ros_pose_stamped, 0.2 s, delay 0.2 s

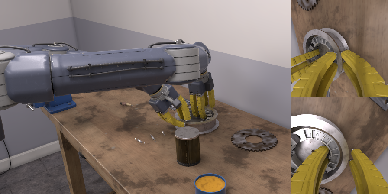R 756 -367 34, 19 1 -98, 98 -2 19, 50. L 627 -349 43, 44 -29 -85, -83 24 -51, 9. Camera -330 -960 616, 72 58 -38, 59 -80 -10
right_pose: {position: {x: 0.7560, y: -0.3674, z: 0.0339}, orientation: {x: 0.711, y: 0.697, z: 0.071, w: 0.064}}
right_gripper: {position: 0.0504}
left_pose: {position: {x: 0.6272, y: -0.3487, z: 0.0429}, orientation: {x: -0.560, y: 0.782, z: -0.256, w: 0.096}}
left_gripper: {position: 0.0085}

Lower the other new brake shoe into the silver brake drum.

right_pose: {position: {x: 0.7551, y: -0.3667, z: 0.0318}, orientation: {x: 0.710, y: 0.697, z: 0.073, w: 0.068}}
right_gripper: {position: 0.0635}
left_pose: {position: {x: 0.6251, y: -0.3490, z: 0.0401}, orientation: {x: -0.562, y: 0.781, z: -0.256, w: 0.094}}
left_gripper: {position: 0.0002}
